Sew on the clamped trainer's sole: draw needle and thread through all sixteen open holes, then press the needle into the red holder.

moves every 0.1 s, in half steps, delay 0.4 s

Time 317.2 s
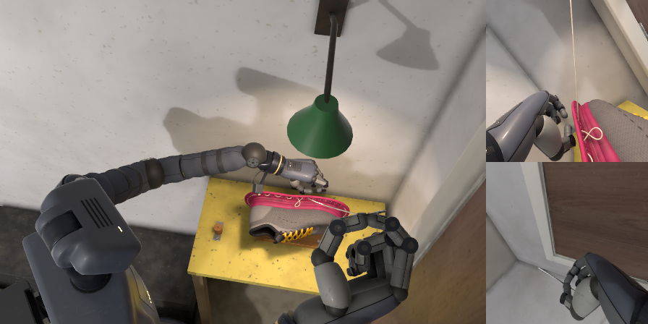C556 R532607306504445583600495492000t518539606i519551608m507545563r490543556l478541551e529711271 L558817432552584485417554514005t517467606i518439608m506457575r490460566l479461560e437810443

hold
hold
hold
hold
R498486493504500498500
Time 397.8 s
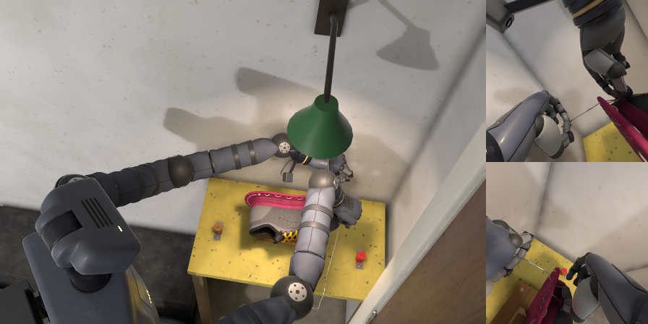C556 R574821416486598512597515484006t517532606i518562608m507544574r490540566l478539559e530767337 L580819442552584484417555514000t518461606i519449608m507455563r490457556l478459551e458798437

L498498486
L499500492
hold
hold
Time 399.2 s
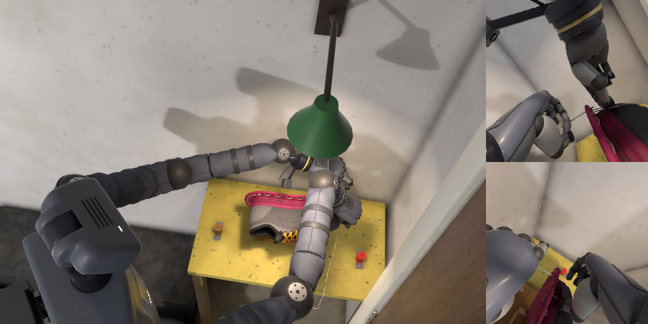C556 R574821416486598512597515484006t517532606i518562608m507544574r490540566l478539559e530767337 L578819434552583482418555516000t518461606i519449608m507455563r490457556l478459551e456801437

hold
hold
hold
hold
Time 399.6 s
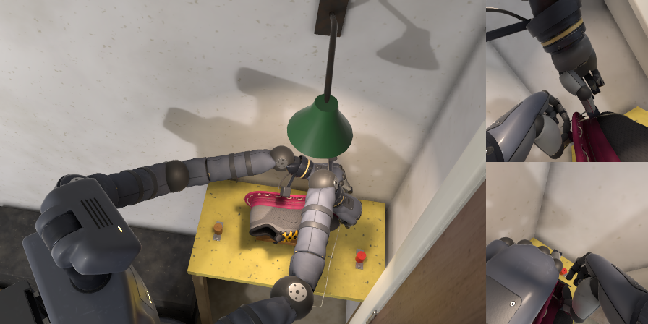C556 R574821416486598512597515484006t517532606i518562608m507544574r490540566l478539559e530767337 L578819429552584482418554515000t518461606i519449608m507455563r490457556l478459551e455802436

hold
hold
hold
hold
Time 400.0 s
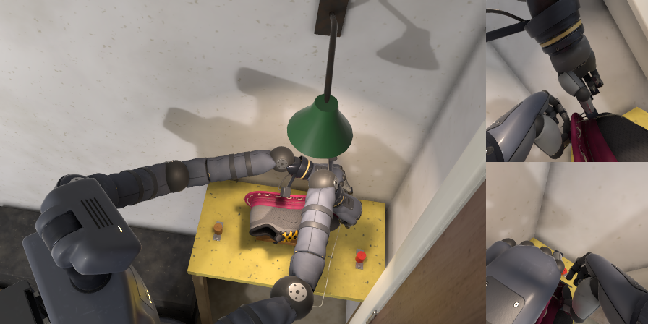C556 R574821416486598512597515484006t517532606i518562608m507544574r490540566l478539559e530767337 L578819428552584482418555515000t518461606i519449608m507455563r490457556l478459551e455802436

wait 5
Rt500505500i500495500
R501498498
Ri500495500
Ri500495500
Ri501495500
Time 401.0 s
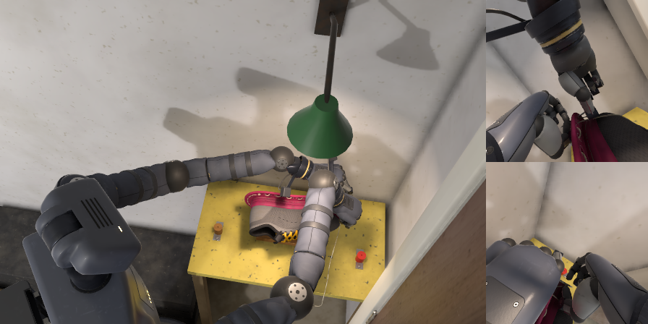C556 R574821416486598512597515484005t517532606i518562608m507544574r490540566l478539559e530767337 L578819429552584482418555516000t518461606i519449608m507455563r490457556l478459551e455802436

Rt500501500i501495499
Rt500502500i501495499
Rt500504500i500495499
Rt500502499i500498499
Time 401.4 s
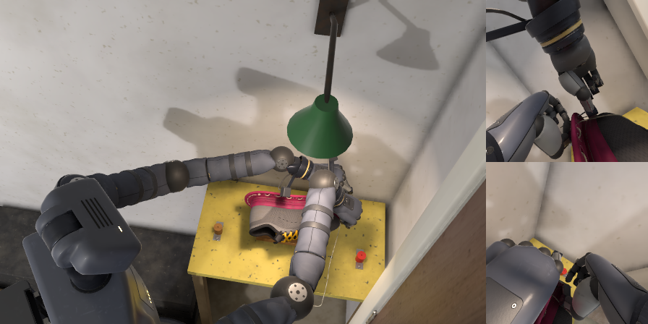C556 R574820416486598512597515484000t517537606i519555608m507544574r490540566l478539559e530767337 L578819429552584482418555515000t518461606i519449608m507455563r490457556l478459551e455802436

Rt501505497i501496497m500500498r500500498l501500498
Ri501495497m500500497r500500497
R500496500m500500497l501500497
R500494500m500500497r500501498l500501498
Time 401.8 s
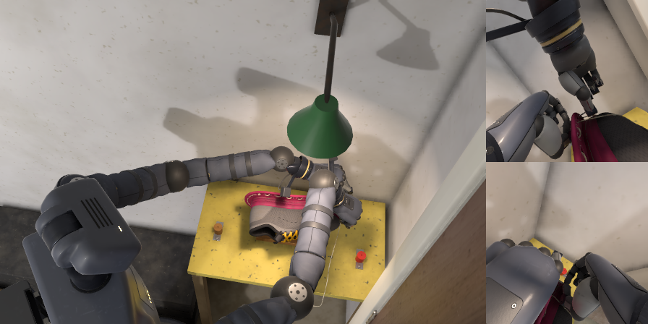C556 R574820416486598512597515484000t517538607i519551609m507544574r490540566l478539559e530767337 L578819429552584482418555516000t518461606i519449608m507455563r490457556l478459551e455802436

Rt501505498i501495497r500501498
Rt501506497m500500498r500501498l500501499
Ri501494496l500500499
hold
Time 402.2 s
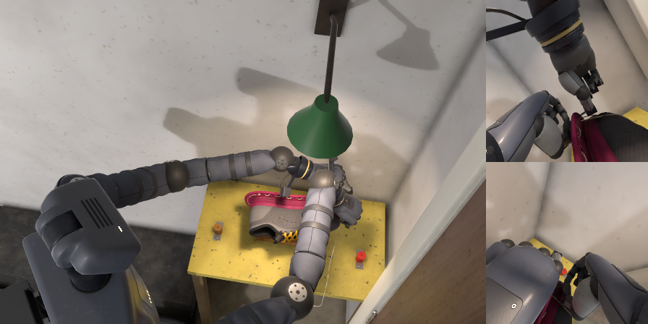C556 R574820416486598512597515484000t517539606i519551608m507544571r490540563l479539557e530766337 L578819429552584482418555516000t518461606i519449608m507455563r490457556l478459551e455802436

Rt501507496i502493495m500500498r500500498l500500498
Rt501505498i501495497
hold
Rt501504498i501496497m499500501r500500501l501500501
hold
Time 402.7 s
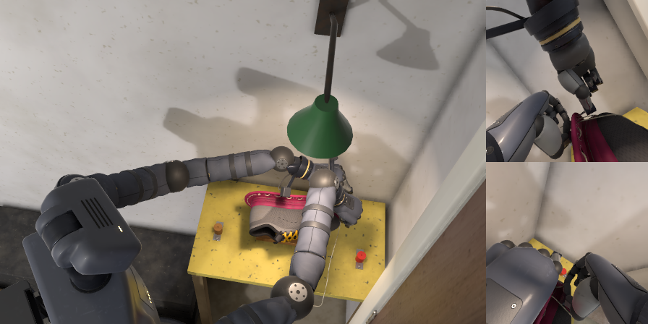C556 R574820416486598512597515484000t517539606i519551608m507544568r490541560l478540554e530766337 L578819429552584482418555515000t518461606i519449608m507455563r490457556l478459551e455802436

hold
Lt501494498i502506496
Lt499500500i500501500
R498500499 Lt500502500i499499500
Lt499503500i497497500
Lt500505500i499495500
Lt500507500i499491500m500501503r500501502l500501501
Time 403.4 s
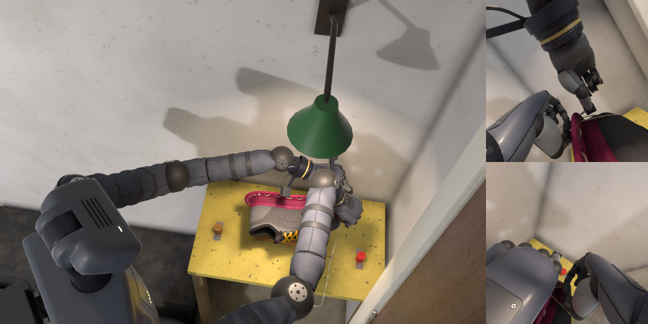C556 R574820416486598512597516484000t517539606i519551608m506544568r490541561l479540555e530766337 L578819429552584482418555515000t519461606i522449608m507455563r490457556l478459551e455802436

Lt500503500m500501506r500500504l501503503
Li499495500r500501504l500502505
Lm499500506
Lm499500505r500503504l501500503
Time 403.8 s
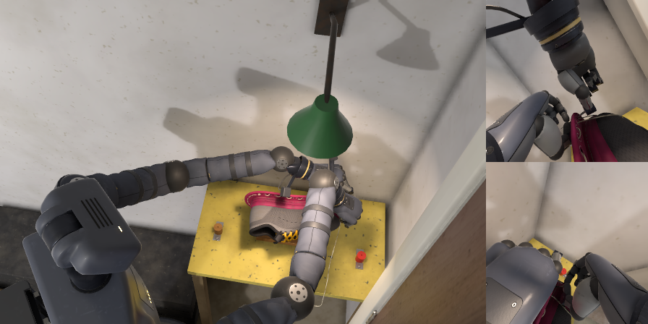C556 R574820415486598512597515484000t517539606i519551608m506544568r490541561l479540555e531766336 L578819428552584482418555516000t517465606i519445608m507455563r490457556l478459551e455802436

Lm500501504r500502504l501500502
Lm500500502r500501505
R500498490 Lm500500501r500500502l500500502
R496498475 Lr500500502
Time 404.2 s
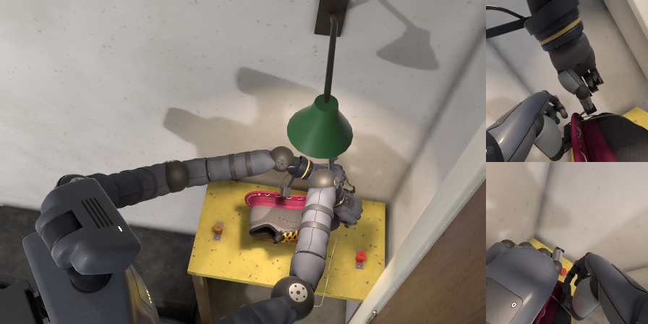C556 R574820415486598512597515484000t517539606i519551608m506544568r490541561l479540555e531766336 L578819429552584482418555516005t517467606i518439608m506456571r490458561l478461556e455802436

R494500455
R490500437 Ll500500501
R487494428502500501500
R486484429504500501500e532498414
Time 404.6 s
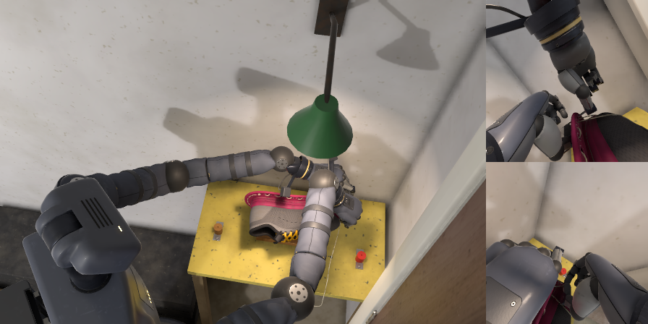C556 R574819414487598512597515484000t518539606i519551608m506544568r490541561l479540555e532767333 L578819429552584482418555515005t517467606i518438608m506457574r490460565l479461558e455802436

R485466441508500499500e526490422
R486446459512500497500e519484434
R488430473518500496500e515478446
R486420482521500496500e512476451
